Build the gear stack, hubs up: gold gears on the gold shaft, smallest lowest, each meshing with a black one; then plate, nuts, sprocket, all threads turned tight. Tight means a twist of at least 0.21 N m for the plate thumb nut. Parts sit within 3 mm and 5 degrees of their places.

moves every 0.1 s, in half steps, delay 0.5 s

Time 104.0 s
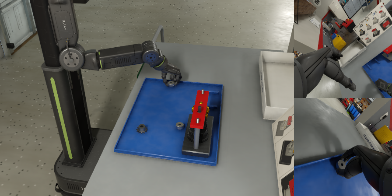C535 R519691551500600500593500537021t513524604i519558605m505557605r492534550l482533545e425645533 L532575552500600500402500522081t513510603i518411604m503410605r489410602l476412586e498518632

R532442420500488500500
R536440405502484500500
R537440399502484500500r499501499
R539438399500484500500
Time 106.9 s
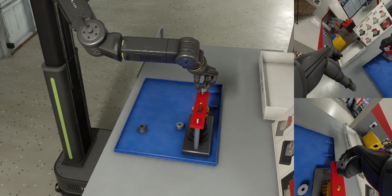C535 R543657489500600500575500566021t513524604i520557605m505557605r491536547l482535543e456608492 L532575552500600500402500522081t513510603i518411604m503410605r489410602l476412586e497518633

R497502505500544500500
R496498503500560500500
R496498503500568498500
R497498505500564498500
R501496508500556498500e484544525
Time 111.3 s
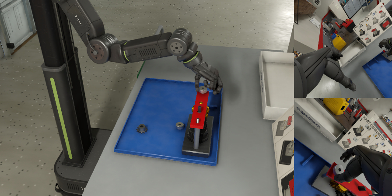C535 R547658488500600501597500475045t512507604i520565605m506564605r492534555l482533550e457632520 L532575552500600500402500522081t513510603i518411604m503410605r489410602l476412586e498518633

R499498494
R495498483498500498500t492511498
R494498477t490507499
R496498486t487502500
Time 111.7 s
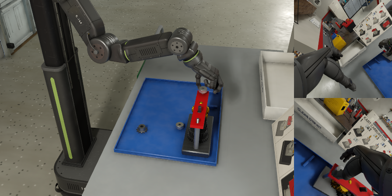C535 R547658489500600501597500475038t523514604i520565605m505564605r492534555l482533550e457632520 L532575553500600500402500522081t513510603i518411604m503410605r489410602l476412586e498518632

R497498494t484498501
Rt482493502
Rt481489502
Rt479485502
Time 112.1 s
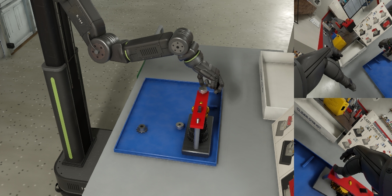C535 R548658489500600501597500475026t527526602i520565605m506564605r492534555l482533550e457632520 L532575553500600500402500522081t513510603i518411604m503410605r489410602l476412586e497518632

Rt479482502
Rt477479501
Rt475476500
Rt474474499
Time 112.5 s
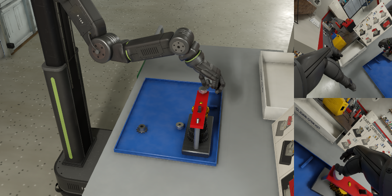C535 R549658489501600501597499474021t524531601i520565605m506564605r492534555l482533550e458631520 L533575553500600500402500522081t513510603i518411604m503410605r489410602l476412586e497518632

Rt472471498
R481502483t471469497
R471504468498500502500t471468496
R465508459t474467495
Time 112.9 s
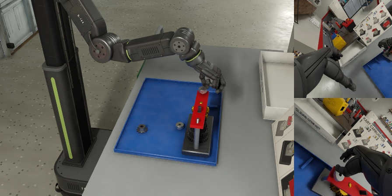C535 R549658489501600501597499474023t521529602i520565605m506564605r492534555l482533550e458631520 L533575553500600500402500522081t513510603i518411604m503410605r489410602l476412586e497518632

R472512476t472466494
R484516502500496502500
R499502518t506502501
R505498517t516517505
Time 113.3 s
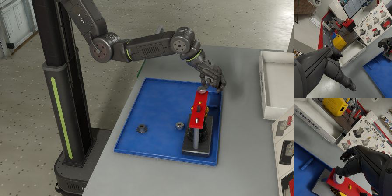C535 R549657490501600501597499474028t519524603i520565605m505564605r492534555l482533550e458631521 L533575554500600500402500522081t513510603i518411604m503410605r489410602l476412586e497518633

Rt517519505
Rt511513502
hold
Rt505507500
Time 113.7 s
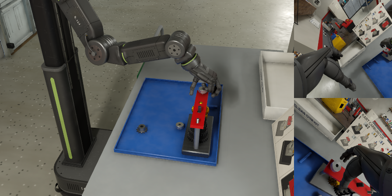C535 R545659485500600501596500474060t493492599i520565605m505564605r492534555l482533550e456632519 L531575551500600501403500523081t513510603i518411604m503410605r489410602l476412586e497518632

Rt505507500
R500496502t505507500
R501496494t504508500
R502494488500502498500t504509500
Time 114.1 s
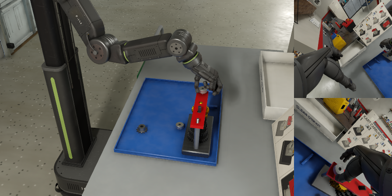C535 R546659488500600500597500474043t508509604i520565605m505564605r492534555l482533550e456632520 L532575553500600500402500522081t513510603i518411604m503410605r489410602l476412586e498518633

R507494503t504510499
R509496519502500498500
R510498523t503512499
Rt505514499
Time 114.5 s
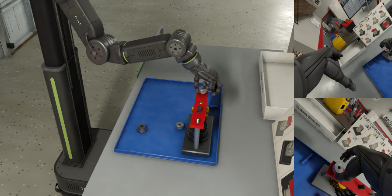C535 R546659487500600500597500475042t511510605i520565605m505564605r492534555l482533550e456632520 L532575552500600500402500522081t513510603i518411604m503410605r489410602l476412586e497518632

R506496511t508515499
Rt509516499
Rt510517498
R505496505500500500500t510518498
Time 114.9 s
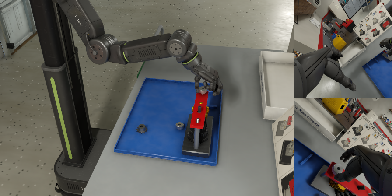C535 R546659487500600501597500474043t509509604i520565605m505564605r492534555l482533550e457632520 L532575552500600500403500522081t513510603i518411604m503410605r489410602l476412586e498518632

Rt509520497
Rt508521497
Rt505522497
Rt502523496
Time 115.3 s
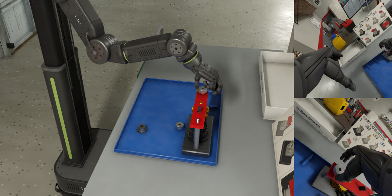C535 R546659488500600501597500475044t509508605i520565605m505564605r492534555l482533550e457632520 L532575552500600500403500522081t513510603i518411604m503410605r489410602l476412586e498518633

Rt499522496
Rt497519496
Rt495515497
Rt492510498
